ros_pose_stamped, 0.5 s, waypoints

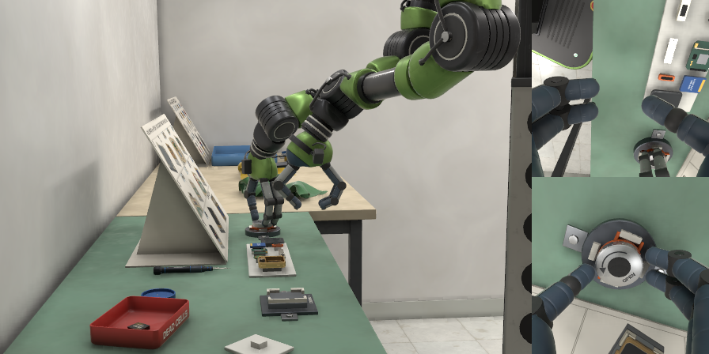R 458 -25 40, 0 0 -100, -77 64 0, 46, tips 0 -32 146, 12 31 146, -12 31 147. L 309 106 90, -1 0 -100, 92 40 -1, 35, tips 0 26 129, 12 -25 131, -12 -26 131. Base. Camera -64 1394 356, 34 -93 -15, -94 -34 -2
right_pose: {position: {x: 0.4584, y: -0.0253, z: 0.0395}, orientation: {x: 0.427, y: -0.904, z: 0.001, w: 0.003}}
right_gripper: {position: 0.0461}
right_thumb: {thumb_x: 0.0000, thumb_y: -0.0324, thumb_z: 0.1455}
right_index: {index_x: 0.0115, index_y: 0.0307, index_z: 0.1464}
right_middle: {middle_x: -0.0115, middle_y: 0.0309, middle_z: 0.1467}
left_pose: {position: {x: 0.3085, y: 0.1056, z: 0.0903}, orientation: {x: -0.546, y: -0.838, z: 0.003, w: 0.001}}
left_gripper: {position: 0.0346}
left_thumb: {thumb_x: 0.0000, thumb_y: 0.0263, thumb_z: 0.1293}
left_index: {index_x: 0.0115, index_y: -0.0251, index_z: 0.1308}
left_middle: {middle_x: -0.0115, middle_y: -0.0256, middle_z: 0.1308}
base: {forward: 0.0000, left: 0.0000, turn_left: 0.000}

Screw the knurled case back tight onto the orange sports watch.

right_pose: {position: {x: 0.4589, y: -0.0258, z: 0.0399}, orientation: {x: 0.428, y: -0.904, z: 0.001, w: -0.003}}
right_gripper: {position: 0.0347}
right_thumb: {thumb_x: 0.0000, thumb_y: -0.0258, thumb_z: 0.1456}
right_index: {index_x: 0.0115, index_y: 0.0243, index_z: 0.1464}
right_middle: {middle_x: -0.0115, middle_y: 0.0245, middle_z: 0.1467}
left_pose: {position: {x: 0.3083, y: 0.1058, z: 0.0903}, orientation: {x: -0.546, y: -0.837, z: 0.003, w: 0.001}}
left_gripper: {position: 0.0347}
left_thumb: {thumb_x: 0.0000, thumb_y: 0.0255, thumb_z: 0.1293}
left_index: {index_x: 0.0115, index_y: -0.0245, index_z: 0.1307}
left_middle: {middle_x: -0.0115, middle_y: -0.0251, middle_z: 0.1307}
